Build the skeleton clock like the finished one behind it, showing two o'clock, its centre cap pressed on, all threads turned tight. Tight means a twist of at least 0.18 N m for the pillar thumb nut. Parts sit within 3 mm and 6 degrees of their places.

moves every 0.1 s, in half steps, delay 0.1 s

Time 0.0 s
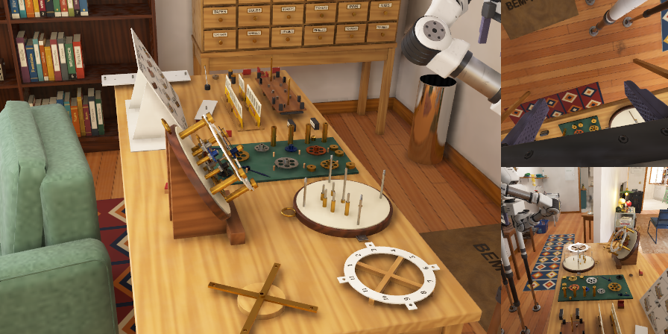C528 R666624646499600500515500401110e605602592

hold
B500499500
B501495500
B502489500
B504483500
B505478500
B506473500
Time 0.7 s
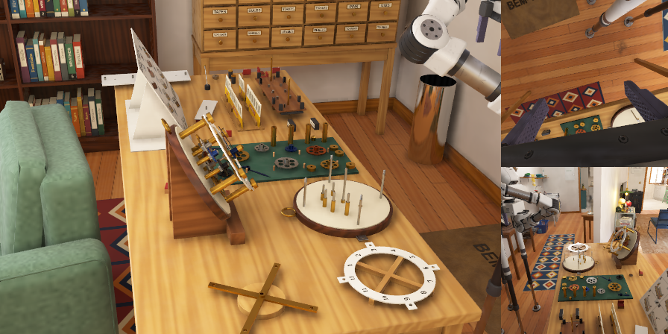C528 R664624651499600500515500401110e603602598

B506468500
B507464500
B508461500
B508459500
B509457500
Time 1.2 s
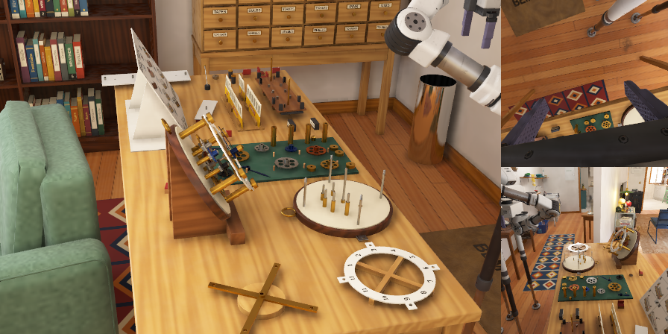C528 R659624666499600500515500401110e598602611

B509456501
B509455501
B509456500
B509457500
B509458500
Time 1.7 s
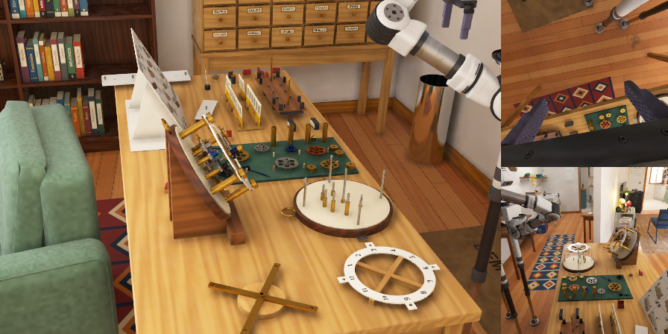C528 R651624687499600500515500401110e590602633

B508460500
B507463500
B507467500
B506472500
B505477500
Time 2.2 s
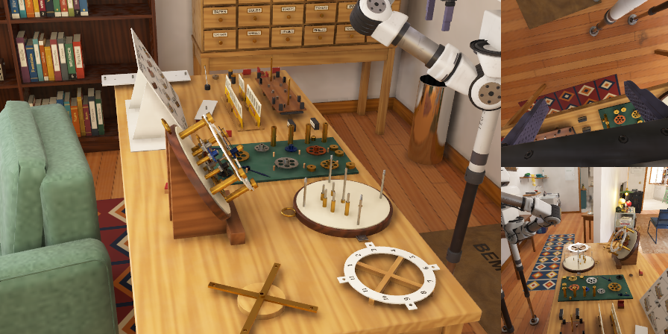C528 R644624707499600500515500401110e583602652

B504481500
B503486500
B501492500
hold
hold
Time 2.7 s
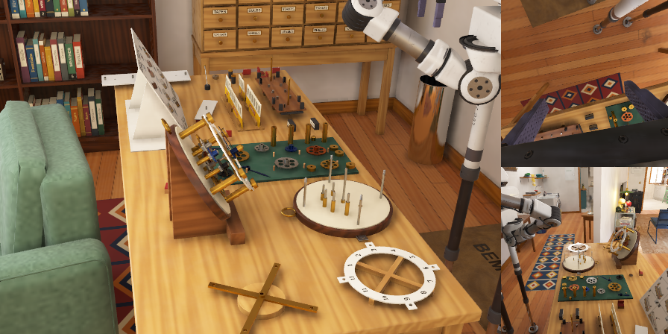C528 R640624715500600500515500401110e580602661

hold
hold
hold
hold
R477500489500496500460
